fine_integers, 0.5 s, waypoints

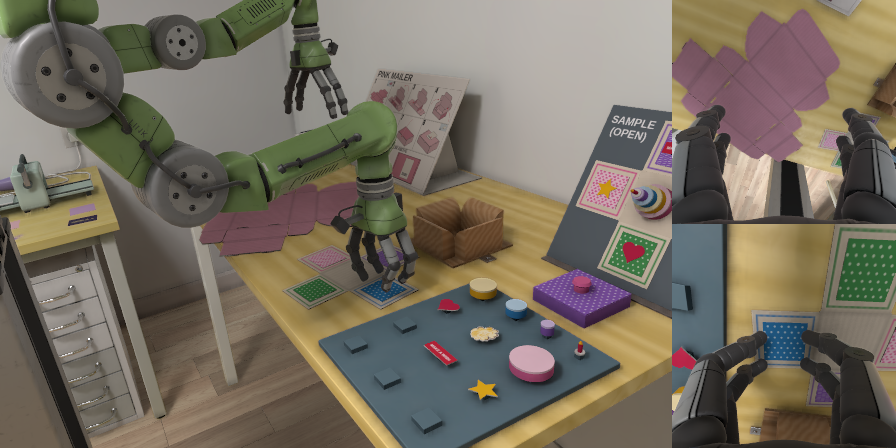R 470 -144 32, 1 0 -100, -19 98 0, 38, tips 18 -26 147, 18 28 146, -18 27 147, -18 -29 146. L 576 272 249, 0 0 -100, 31 -95 0, 126, tips 18 74 147, 18 -74 147, -18 -74 147, -18 74 147. Base. Camera 58 -827 476, 40 83 -39, 87 -48 -10
47032,-14405,3246,-2948,31204,-7,3753,1845,-2597,14671,1842,2756,14638,-1842,2727,14660,-1842,-2864,14645,57555,27212,24909,-31016,-4894,-29,12610,1842,7401,14657,1842,-7408,14653,-1842,-7408,14653,-1842,7409,14653,0,0,0

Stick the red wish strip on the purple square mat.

45486,-21681,7768,-11237,29324,45,1527,1845,-1583,14670,1842,1506,14592,-1842,1544,14611,-1842,-1528,14599,57531,27212,24917,-31016,-4895,-32,12610,1842,7402,14657,1842,-7409,14653,-1842,-7409,14653,-1842,7410,14653,-6,-17,0
